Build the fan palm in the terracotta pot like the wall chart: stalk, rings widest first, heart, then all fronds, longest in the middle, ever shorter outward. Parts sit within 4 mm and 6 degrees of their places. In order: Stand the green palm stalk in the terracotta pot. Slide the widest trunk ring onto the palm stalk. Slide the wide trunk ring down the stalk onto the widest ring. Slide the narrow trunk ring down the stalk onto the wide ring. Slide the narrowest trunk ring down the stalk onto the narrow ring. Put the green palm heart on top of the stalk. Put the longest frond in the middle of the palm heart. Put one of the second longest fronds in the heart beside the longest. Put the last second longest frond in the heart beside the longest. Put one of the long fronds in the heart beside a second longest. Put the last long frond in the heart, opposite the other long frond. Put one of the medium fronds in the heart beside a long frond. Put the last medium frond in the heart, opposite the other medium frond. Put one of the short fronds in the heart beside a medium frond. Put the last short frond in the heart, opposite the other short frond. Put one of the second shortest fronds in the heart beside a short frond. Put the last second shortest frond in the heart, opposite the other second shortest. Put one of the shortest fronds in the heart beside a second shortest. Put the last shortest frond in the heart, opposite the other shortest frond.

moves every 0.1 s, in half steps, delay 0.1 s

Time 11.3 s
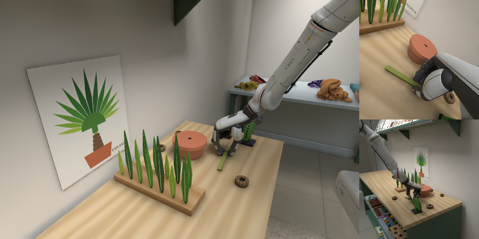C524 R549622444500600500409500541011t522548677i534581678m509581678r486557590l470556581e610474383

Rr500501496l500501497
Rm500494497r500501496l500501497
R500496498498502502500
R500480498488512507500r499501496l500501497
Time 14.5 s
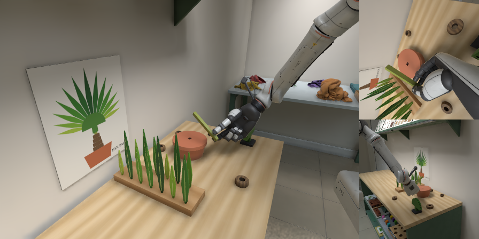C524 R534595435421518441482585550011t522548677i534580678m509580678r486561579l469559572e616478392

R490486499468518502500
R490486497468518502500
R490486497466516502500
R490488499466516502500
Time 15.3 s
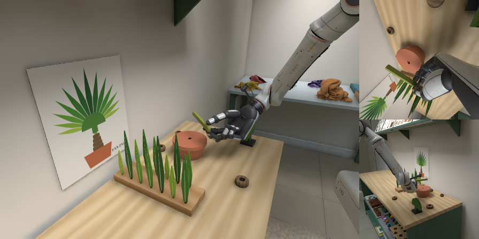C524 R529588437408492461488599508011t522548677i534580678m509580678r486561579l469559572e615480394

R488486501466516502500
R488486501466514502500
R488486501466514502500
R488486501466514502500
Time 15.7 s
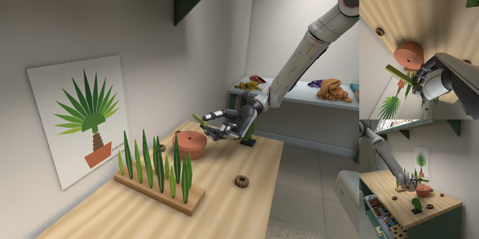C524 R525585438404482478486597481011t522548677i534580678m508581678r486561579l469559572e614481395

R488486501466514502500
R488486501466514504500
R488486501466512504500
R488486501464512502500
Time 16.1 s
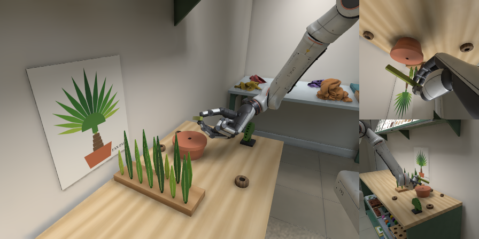C524 R523582439403477495482589457011t522548677i534580678m508581678r486561579l469559572e614482395

R488486501466514502500
R490486501466514504500
R490486503464512504500
R490486505464512504500
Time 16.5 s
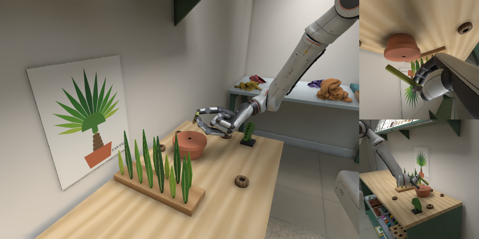C524 R520579441403477511475574437011t522548677i534580678m508581678r486561579l469559572e613482395

R488484505466512504500
R490486503466512504500
R490486503466512504500
R490486503466510504500
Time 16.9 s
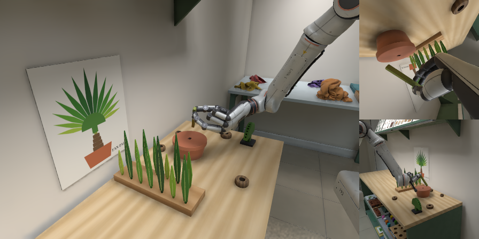C524 R517576443406481527467554422011t522548677i534580678m508581678r486561579l469559572e612482395

R490486503464510504500
R490488503464510504500
R490488503464510504500
R492488502464510506500
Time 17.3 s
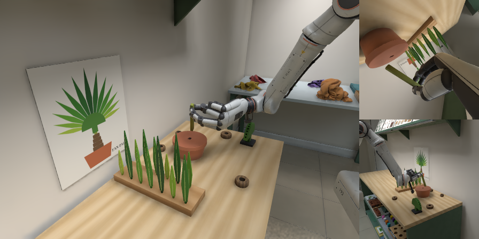C524 R515574445409488539459530414011t522548677i534580678m508581678r486561579l469559572e611482394

R492490504466512506500
R492502504466510506500
R494510502468508506500
R498510500482506503500
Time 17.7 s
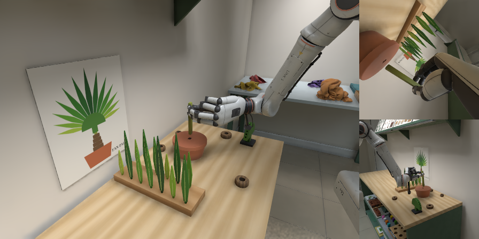C524 R513575446412497548452505412011t522548677i534580678m508581678r486561579l469559572e609482394

hold
hold
hold
R502500500
R500504498
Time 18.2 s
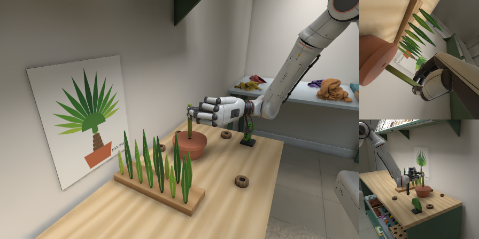C524 R513576447413499550450500413011t522548677i534580678m508581678r486561579l469559572e608483395

R500508496
R500508498
R500508498
R500508498
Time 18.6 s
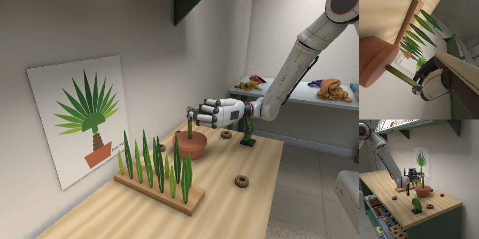C524 R513577447413499550450500413011t522548677i534580678m508581678r486561579l469559572e608484396

R502508498
R502508498500500502500i499493498m500496499
R502508498
R502508498
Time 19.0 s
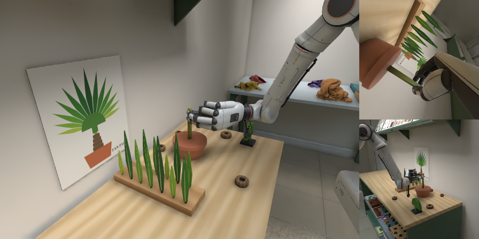C524 R513580447413498550450500413011t522548677i534580678m509581679r486561579l469559572e607486397

R504506498
R504508498
R502510498502498502500
R502510498
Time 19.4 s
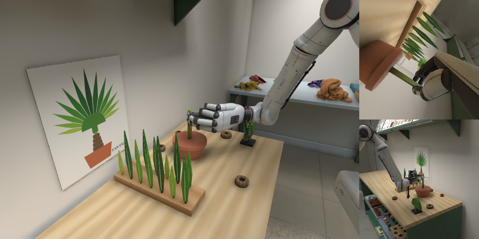C524 R513582447413498550450500413011t522548677i534581678m509581679r486561579l469559572e607488399

R502508498500500500500
R502506498
R500508496
R500508498
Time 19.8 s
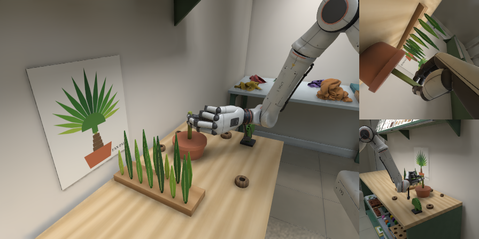C524 R513584446413497549451500413011t522548677i534581678m509581679r486561579l469559572e606490400

R502508498
R502504498
hold
hold
Rt500508498i499496499m500497499
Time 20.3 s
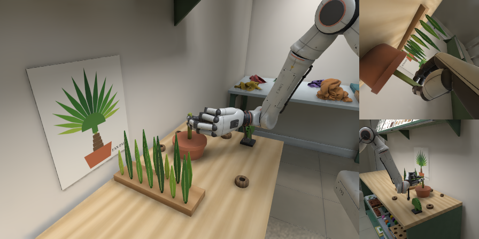C524 R513585446413497549451499413011t521548677i534581679m509581679r486561579l469559572e606491401

Rt500501500i500499500m500499500
Rt500499500i500501500m500501500
Rt500499500i500502500m500502500
Rt500499500i500502500m500503500
Rt500498500i500503500m500503500
Rt500493499i500508499m500508499r500498503l501498503
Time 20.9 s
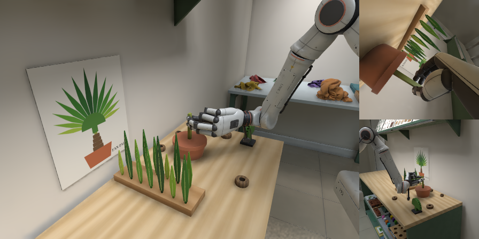C524 R513586446413497549451500413015t521546677i534583679m509583679r486561579l469559572e606491401

Rt500495499r500496505l500498505
Rt500498500r500497509l501496506
Rm500501500r500500506l501498507
R510498495t500500501i499502501m500501500r500499504l501500505
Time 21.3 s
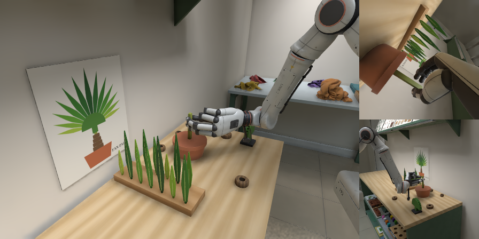C524 R513586446413497549451500413028t521541676i534590678m509591678r486558584l469557576e606491401

R529498482t500499500i499501500r500500503l500501504
R543498475504498498500t500496500i500504500m500504500r500500503l500500503
R543498481510492493500t500491500i500509500m500509500r500500503
R536498492515488487500t500486500i500514500m500514500r500500503l501500502
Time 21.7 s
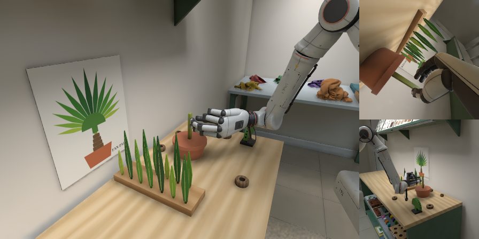C524 R518586443413498549451501413031t521540677i534592678m509593678r486558591l469556583e608489401

R532498498519484481500t500484500i500516500m500516500r500499502
R530498500523480479500m500512500
R528498504523478479500i500506500
R526500506523480479500
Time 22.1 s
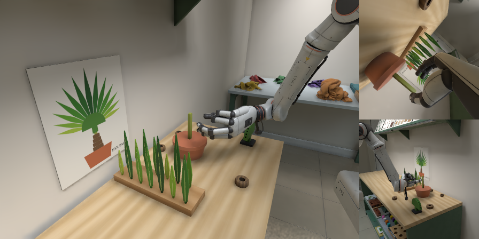C524 R525586442408501540461516409062t521525677i534609678m509609678r486557593l470556585e614484398

R525502508525480478500
R523502509525478478500
R519502513523478481500
R517504513523480481500
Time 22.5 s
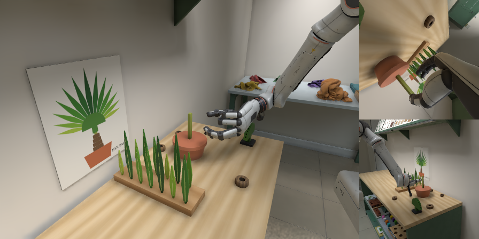C524 R531587443403511524482540410069t521522677i534612678m509613678r486557594l470556585e617481396

R517504515525478480500
R515504515523478479500
R513506517523478479500
R511504517523478481500
